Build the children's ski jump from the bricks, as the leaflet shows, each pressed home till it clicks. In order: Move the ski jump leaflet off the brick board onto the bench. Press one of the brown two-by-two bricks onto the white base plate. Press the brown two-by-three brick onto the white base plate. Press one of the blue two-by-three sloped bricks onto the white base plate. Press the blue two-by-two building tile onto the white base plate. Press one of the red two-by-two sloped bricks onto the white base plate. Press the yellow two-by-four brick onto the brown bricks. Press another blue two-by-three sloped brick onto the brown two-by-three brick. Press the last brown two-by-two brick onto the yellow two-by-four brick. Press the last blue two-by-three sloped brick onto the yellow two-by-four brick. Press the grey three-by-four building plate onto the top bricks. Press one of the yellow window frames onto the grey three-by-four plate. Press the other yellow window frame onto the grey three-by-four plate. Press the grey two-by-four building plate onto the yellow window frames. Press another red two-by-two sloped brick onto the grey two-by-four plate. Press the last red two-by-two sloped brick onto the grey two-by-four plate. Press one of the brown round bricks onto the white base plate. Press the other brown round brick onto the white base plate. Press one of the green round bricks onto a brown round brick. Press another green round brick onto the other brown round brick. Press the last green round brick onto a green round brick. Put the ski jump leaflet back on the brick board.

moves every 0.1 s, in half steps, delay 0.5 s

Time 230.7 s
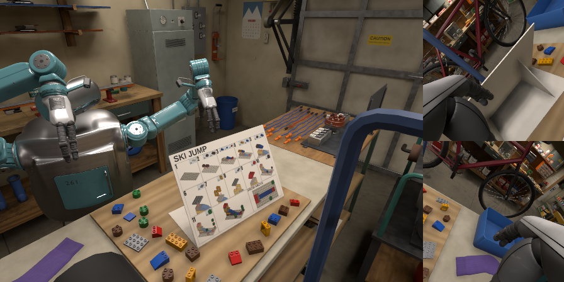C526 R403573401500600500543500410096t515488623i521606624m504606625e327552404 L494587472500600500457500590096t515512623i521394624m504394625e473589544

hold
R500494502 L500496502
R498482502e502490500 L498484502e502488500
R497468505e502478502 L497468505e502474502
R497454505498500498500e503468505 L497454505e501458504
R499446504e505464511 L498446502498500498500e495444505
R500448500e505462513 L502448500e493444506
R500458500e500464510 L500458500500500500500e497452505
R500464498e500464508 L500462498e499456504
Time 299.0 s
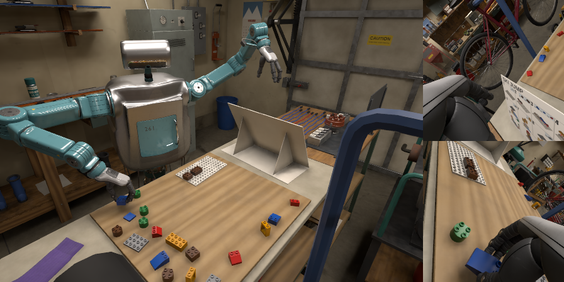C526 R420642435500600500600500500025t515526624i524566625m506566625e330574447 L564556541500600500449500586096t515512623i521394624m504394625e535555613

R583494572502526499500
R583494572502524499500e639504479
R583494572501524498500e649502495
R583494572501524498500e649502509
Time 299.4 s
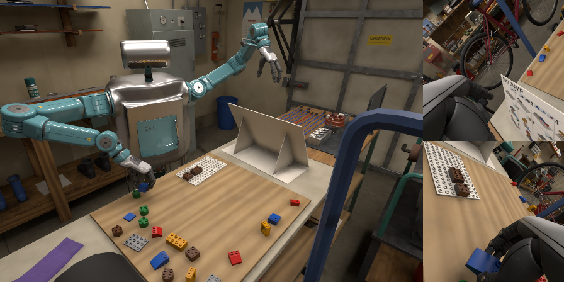C526 R439640452499600499598501481025t515526624i524566625m506566625e348570438 L564556541500600500449500586096t515512623i521394624m504394625e535555613

R583494574500526500500e651506525
R583494574500524500500e641506536
R581498573500524500500e633506551
R580498571501524498500
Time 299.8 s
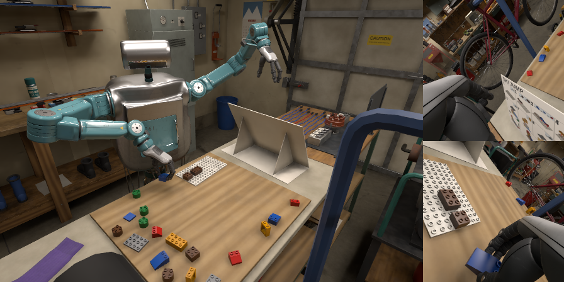C526 R455638465500600500594500466025t515526624i524566625m506566625e377571433 L564556541500600500448500586096t515512623i521394624m504394625e535555613

R573502565501520498500e603526563
R563508556500516500500e578550554
R545514540500512500500e551562540
R525522522501508498500e526562524
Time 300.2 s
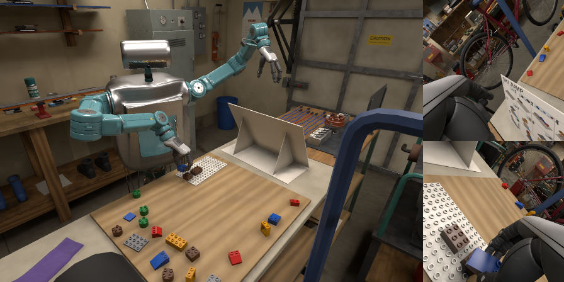C526 R472637481500600500586500449025t515526624i524566625m506566625e407572441 L564556541500600500448500586096t515512623i521394624m504394625e535555613

R512522510e509546511
Re503522505
hold
hold
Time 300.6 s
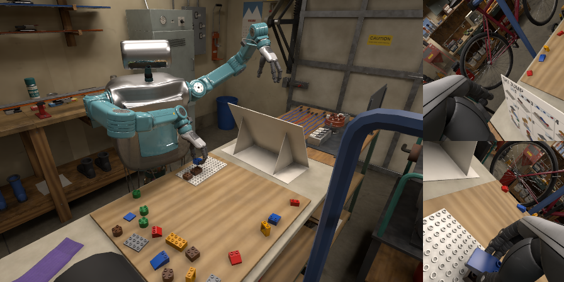C526 R487638494499600500578501437025t515526624i524566625m506566625e425581452 L564556541500600500448500586096t515512623i521394624m504394625e535555613

hold
R499508502498502499500e503514505
R500516506496504499500e507524510
R499522504e504528509
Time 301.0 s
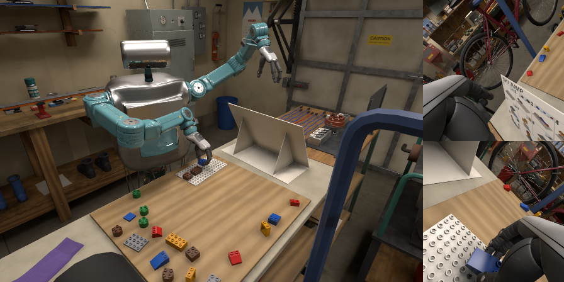C526 R489642496500600500576500435025t515526624i524566625m506566625e426587453 L564556541500600500449500586096t515512623i521394624m504394625e535555613

R498524501e498528506
R498520499e497528503
R498514501e497526503
R499510502e497524503
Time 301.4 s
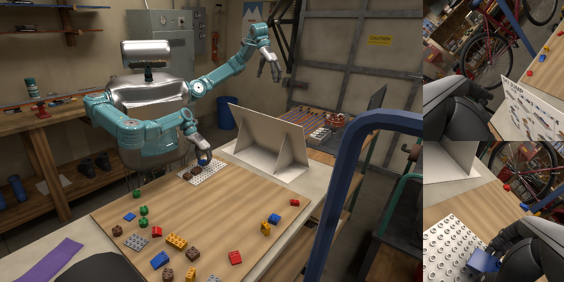C526 R489643496501600499575499434025t515526624i524566625m506566625e426589454 L564556541500600500449500586096t515512623i521394624m504394625e535555613

R500506500e495522503
R499504496e493520502
R498502493e492518500
R500502494e494518500
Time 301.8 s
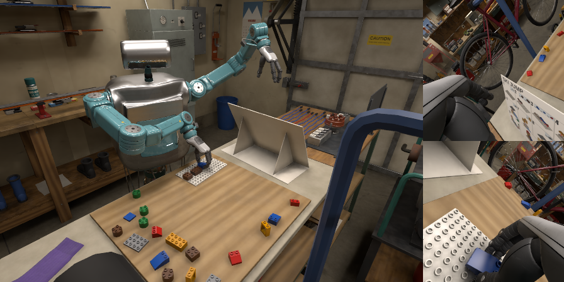C526 R489648497501600499575499434025t515526624i524566625m506566625e426595455 L564556541500600500449500586096t515512623i521394624m504394625e535555613

R503502497e499516504
R502502501e502510507
R501500504498500499500
R499500502
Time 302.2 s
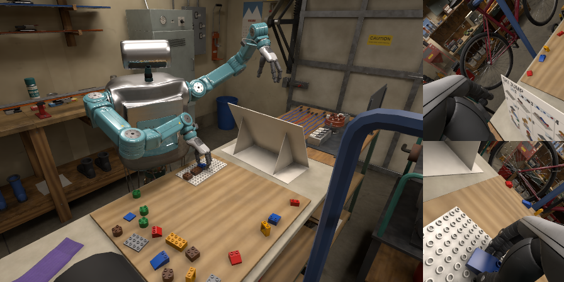C526 R489648496501600499575499434025t515526624i524566625m506566625e424599455 L564556541500600500449500586096t515512623i521394624m504394625e535555613

R498502499
R501502498
R502502499
R502504499
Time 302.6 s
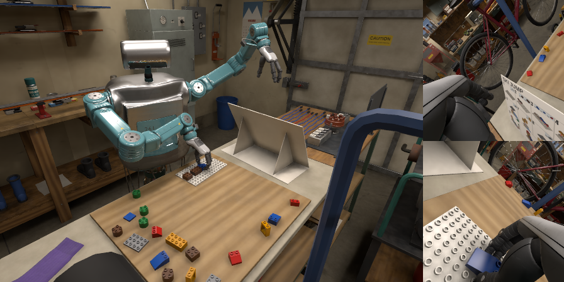C526 R489648496501600498575498434025t515526624i523566625m506566625e424602456 L564556541500600500449500586096t515512623i521394624m504394625e535555613

R502506499
R500506500
hold
hold
R501502498t502519495i499491498m499491497
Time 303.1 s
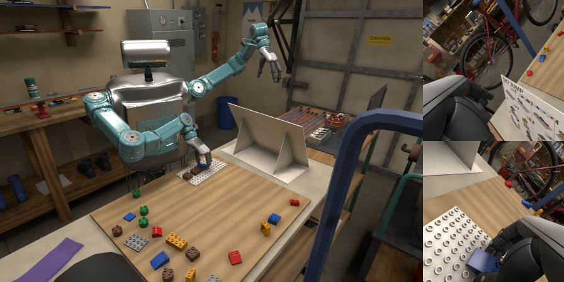C526 R489648496501600498575498434025t515526624i523566625m506566625e424602456 L564556541500600500449500586096t515512623i521394624m504394625e535555613

R501500498t500501500i500499500m500499500
Rt500499500i500501500m500501500
Rt500499500i500502500m500502500
Rt500499500i500502500m500502500
Rt500498500i500503500m500503500
Rt500494500i500506500m500506500
Rt500495500i500505500
Rt500498500
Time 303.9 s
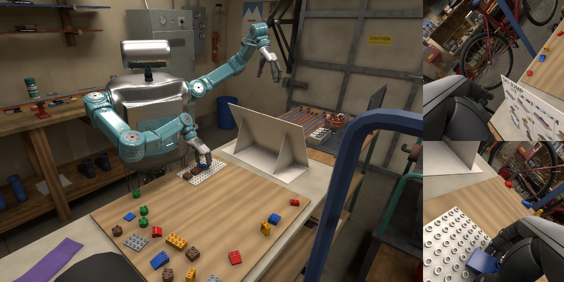C526 R489648496501600498575498434030t515523624i524568626m506568626e424602456 L564556541500600500449500586096t515512623i521394624m504394625e535555613

R500496500
R500486500504500501500t500501500
R500476500t500505500i500495500m500495500
R500474500t500506500i500494500m500494500
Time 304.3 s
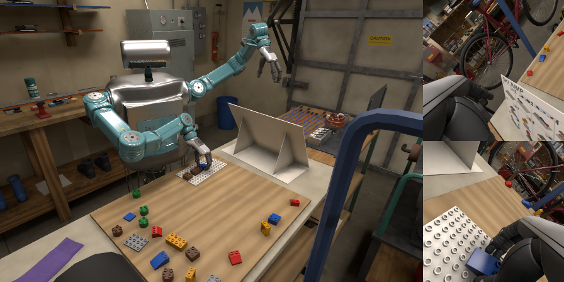C526 R489648496501600498575498434040t515518624i524574626m506574626e424602456 L564556541500600500449500586096t515512623i521394624m504394625e535555613

R501478502i500494500m500494500
R503488505t500505500i500494500m500494500
R504496507t500504500i500494500m500494500
R504498509t500504500i500494500m500494500
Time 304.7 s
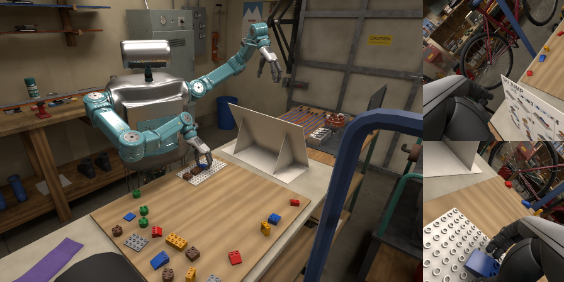C526 R489646496500600500575500434039t515520624i524573626m506574626e424601455 L564556541500600500449500586096t515512623i521394624m504394625e535555613

R503500511t500505500i500494500m500494500
R503500511t500505500i500494500m500494500
R504502509t500505500i500493500m500493500
R503508505t500505500i500493499m500493499
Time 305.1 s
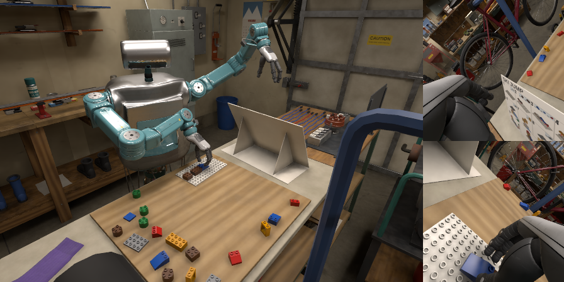C526 R489643497500600500575500434024t515526625i524565626m506565626e425600456 L564556541500600500449500586096t515512623i521394624m504394625e535555613

R499514502t500505500i500493499m500493499
R500520500t500505500
R500524500t500505500i500497500m500497500
R498526499t500505500
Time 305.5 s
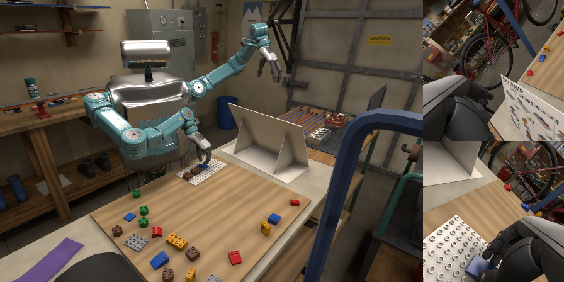C526 R490643499500600500575500434009t515532625i524557626m506557626e427600457 L564556541500600500449500586096t515512623i521394624m504394625e535555613

R496526499t500506499
R494524498t500507498i499497499m500502502
Rt502521491i497490496m500496499
Rt504533483i495485492m499490495
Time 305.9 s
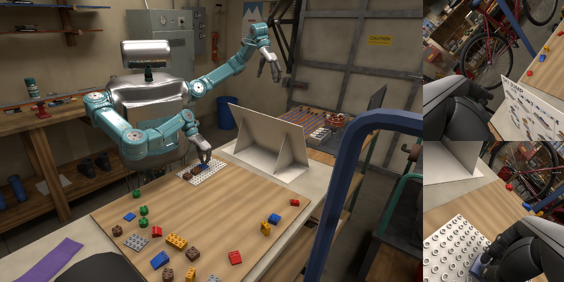C526 R491646499501600499575499434000t515538625i524551625m506547622e426601458 L564556542500600500449500586096t515512623i521394624m504394625e535555613

Rt504535480i495484491m499489494
Rt504533481i495485492
R498528491t504529483i493486493m499493496
R499538487499502502500t504526485i494484492e487534502
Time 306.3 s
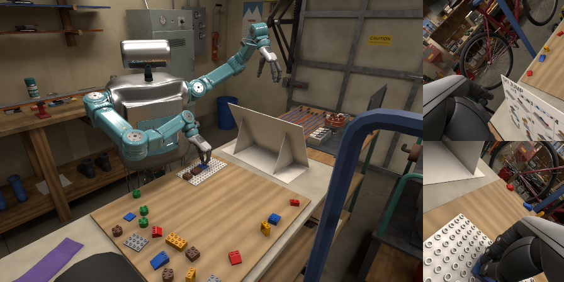C526 R491646500501600500575499434000t516540624i523549625m506546621e426602458 L564556542500600500448501586096t515512623i521394624m504394625e535555613

R497540489e486538504
Rt504521488i494486493m500498500
hold
Rt504520488
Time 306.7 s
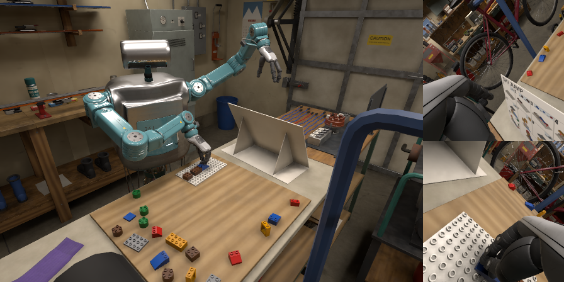C526 R490648501501600500576499434000t516550620i524550625m505539618e426603458 L564556542500600499449501586096t515512623i521394624m504394625e535555613

R491536487i495486493
R491530487
R491510487
R491492487
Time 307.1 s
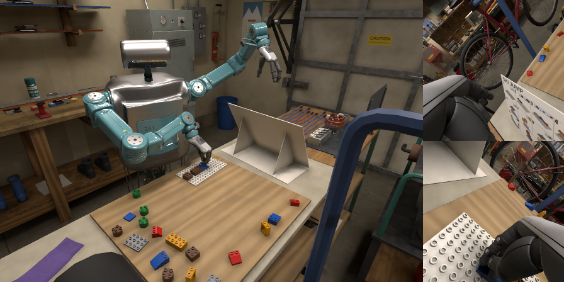C526 R491648501503600500575498434000t515554619i523547624m505538617e426606459 L564556542500600499448501586096t515512623i521394624m504394625e535555613

R493484490
R497478497
R500476500
R502476501
R500486500
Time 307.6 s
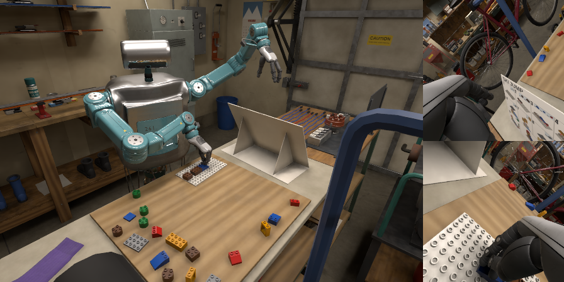C526 R491648500500600500575500434000t515554619i524547624m505538617e426606459 L564556542500600499449500586096t515512623i521394624m504394625e535555613

hold
hold
Rt503515491i495488494m500498498
Rt503512493i497493497m499498497
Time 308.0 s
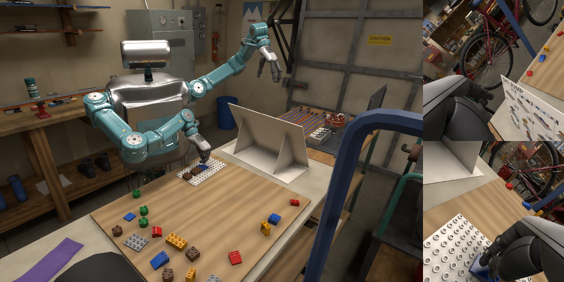C526 R490644499500600500575500434000t515554619i524547624m505539619e426604458 L564556541500600500449500586096t515512623i521394624m504394625e535555613

Rt501494503i500510504m499496489
Rt498463508i501535505m499497473
Rt496445506i494551501m500502463
Rt496443502i494544497m501508467
Rt501463496i494525495m501507486
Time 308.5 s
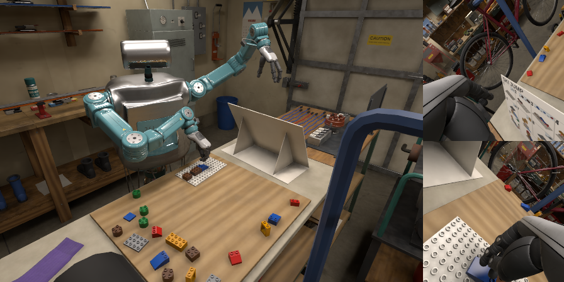C526 R490642499500600500575500434000t515554619i523548624m505539618e426603458 L564556541500600500449500586096t515512623i521394624m504394625e535555613

Rt503480496i496513496m501503497
Rt502491498i497508497m501502498
hold
Rm500501498
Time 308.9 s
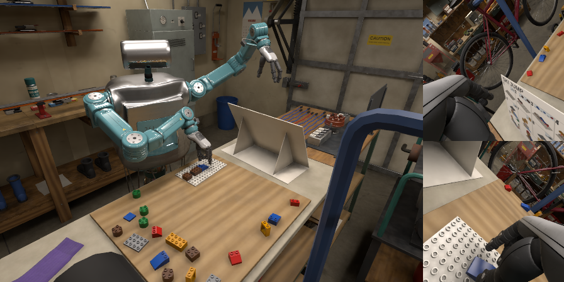C526 R490642499500600500575500434045t512507627i521593628m505540580e426603458 L564556541500600500449500586096t515512623i521394624m504394625e535555613

R499500498500498500500t501501500i499503499m500499500
R490498485501490498500
R477498471502482499500t500502501i499498501
R463496454505474497500t500507501i499490501
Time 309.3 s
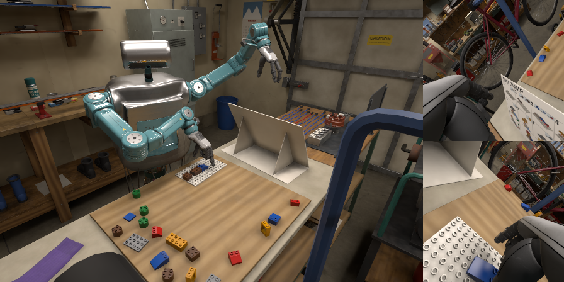C526 R490642499500600500575500434071t515487623i517603625m506544574e426603458 L564556541500600500449500586096t515512623i521394624m504394625e535555613

R455496446505466497500t500512501i500489501e411488433
R451496440505464497500t500514500i500488496e398484433
R451496440505462497500t500513495i500489490e390484441
R449496438506462500500t500512488i500488484
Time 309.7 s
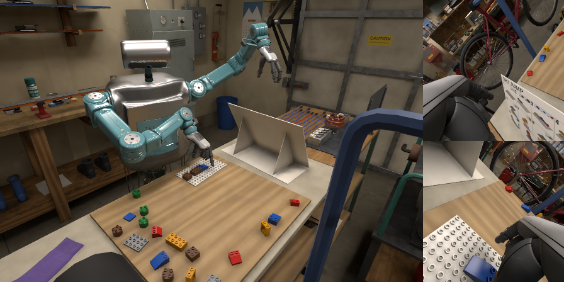C526 R488642496501600501579500439070t515488623i516604624m506543574e422603454 L564556541500600500449500586096t515512623i521394624m504394625e535555613

R449494438506462500500t501512484i501489486
R449494438506462500500t500510487i500497492
R451494438506460500500t500505493i500497497
R451496438506462500500t499502498i500499499
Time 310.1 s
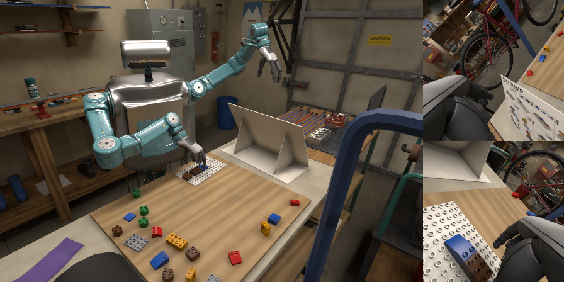C526 R478641484502600504592500461046t515504623i515586621m506543574e401601441 L564556541500600499449501586096t515512623i521394624m504394625e535555613

R451496438506462500500t500507498i501492498m501500498
R451496438504462499500t500501500i500499500m501500500
R452494436504460499500
R452496436506460502500m500500501
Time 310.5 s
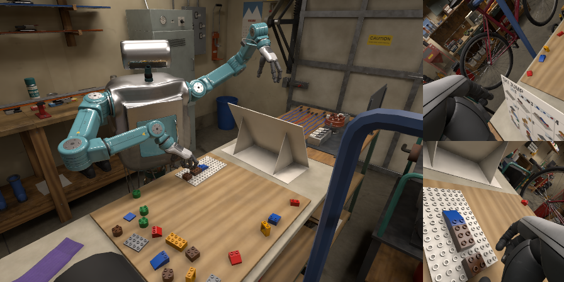C526 R466640470500600510600501493028t516517607i516577608m506543574e378597435 L564556541500600499449501586096t515512623i521394624m504394625e535555613

R451496438505460504500t500499500
R451496440505460504500
R451494440506460502500
R451496440505460504500e502494499
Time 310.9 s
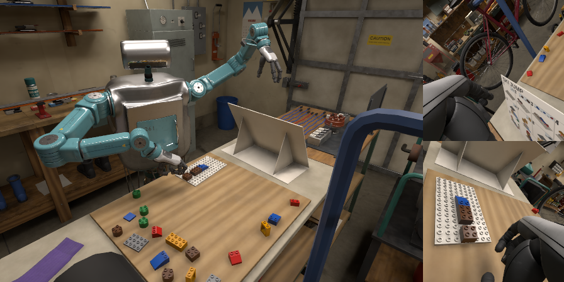C526 R456639458498599513599500517024t516519607i516574607m507543574e363593435 L564556541500600499449501586096t515512623i521394624m504394625e535555613

R451496440505460504500
R453496439503462503500
R453500439503462505500
R453502441503460505500
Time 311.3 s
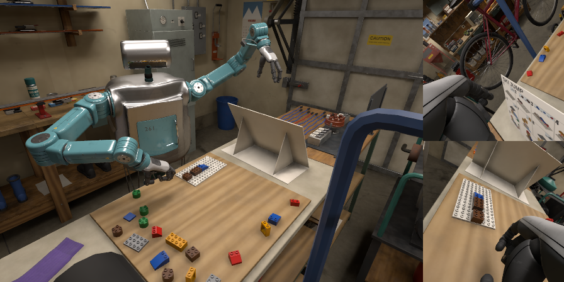C526 R446638445493598516590500544026t516519607i516575607m506543574e359593435 L564556541500600500449500586096t515512623i521394624m504394625e535555613

R454504443503462505500
R460510449503466505500
R467516457501472504500
R479526473499482504500
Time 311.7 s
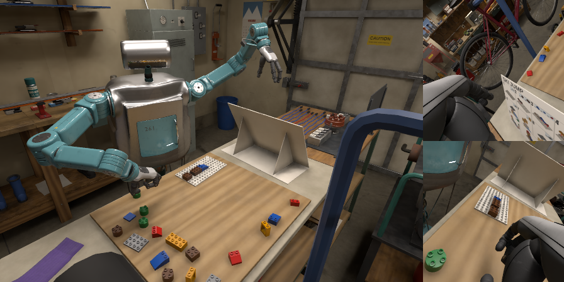C526 R435637432486598517574499567026t516518607i516575607m506543574e362593435 L564556541500600500449500586096t515512623i521394624m504394625e535555613

R489530487499492504500
R497522497499496502500
hold
R500502500
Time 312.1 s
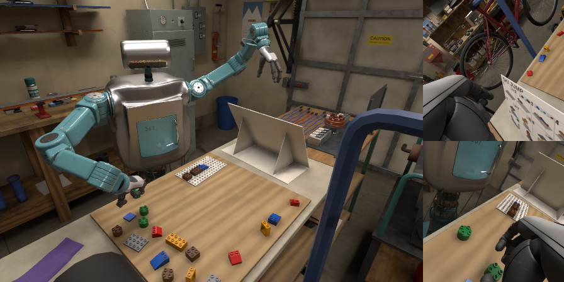C526 R426639421480597515556499583026t516518607i516575607m506543574e370592434 L564556541500600500449500586096t515512623i521394624m504394625e535555613

hold
hold
R500520500e500500500
R498540499500502500500
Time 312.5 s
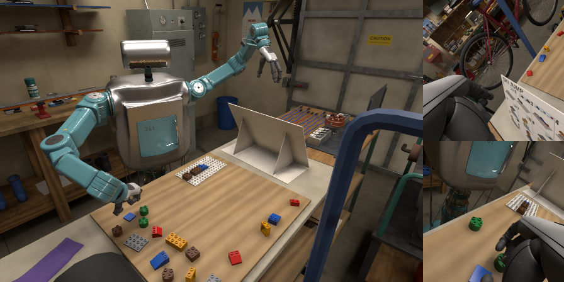C526 R425643420478597514552499585026t516518607i516575607m506543574e372594434 L564556541500600500449500586096t515512623i521394624m504394625e535555613

R498548499
R498546499
R500540500
R500530500
hold
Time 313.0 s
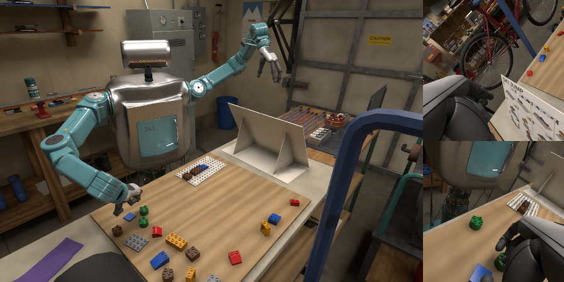C526 R424646420478597514552500585026t516518607i516575607m506543574e372595434 L564556541500600500449500586096t515512623i521394624m504394625e535555613

Rt501505500i501495500
R499512502
Ri501495500
Ri500495500
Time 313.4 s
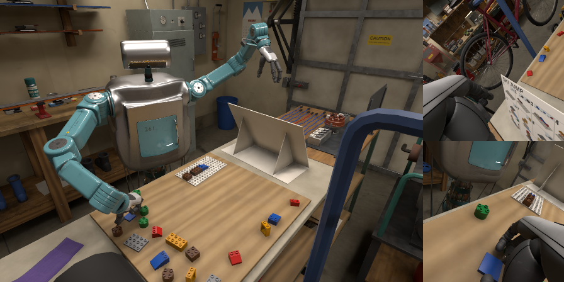C526 R424654419479597514553499585025t516518607i516575607m506543573e373598435 L564556541500600500449500586096t515512623i521394624m504394625e535555613

Ri500495500
Rt500502499i500495500
Rt500503499i500495500
Rt500500499i500499500
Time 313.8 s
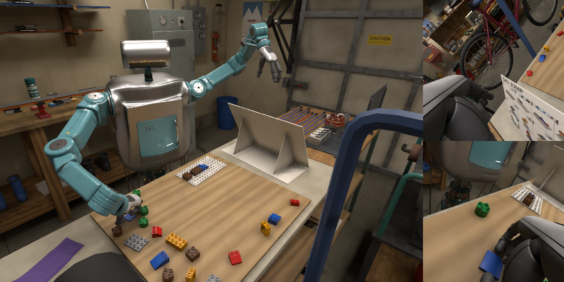C526 R424655419480597515553498585019t517522607i517571607m506542573e372598435 L564556541500600500449500586096t515512623i521394624m504394625e535555613

Rt500503499i500497499m500501500
Rm500501499
Rm500501498
Ri501496498
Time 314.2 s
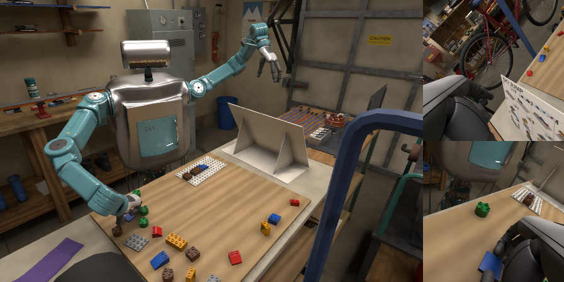C526 R424655419480597515553498585015t517524607i517566608m506542573e372599435 L564556542500600500449501586096t515512623i521394624m504394625e535555613

Rt500504498i501495498m500501498
Rt500505498i501494498m500501498
Rt501505499i501495499m500501498
Rt501505499i501496499
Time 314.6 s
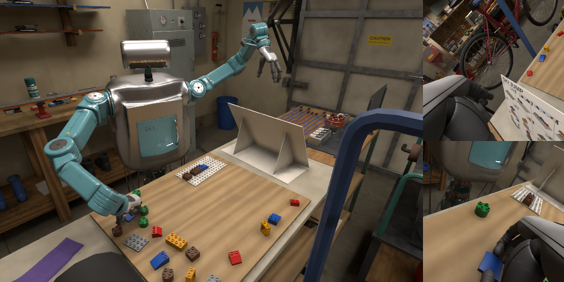C526 R424655419480597515553498585015t517524607i517566608m506543572e372598435 L564556542500600500449501586096t515512623i521394624m504394625e535555613

Rt501506499i501496500m500501499
Rt500507499i500496500
Rt500507498i500496500m500500499
R500500500500500500500t500508498i500495500m500500499
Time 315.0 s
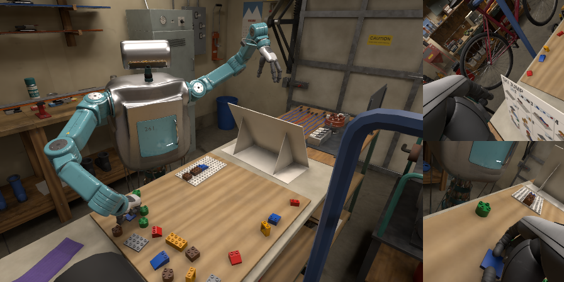C526 R424655419480597514553498585008t517528605i519560605m506543568e372599435 L564556541500600500449500586096t515512623i521394624m504394625e535555613

Rt500508497i500495499m500500498
Rt501508497i501495499
Rt501506498i501495499
Rt500505499i501495499
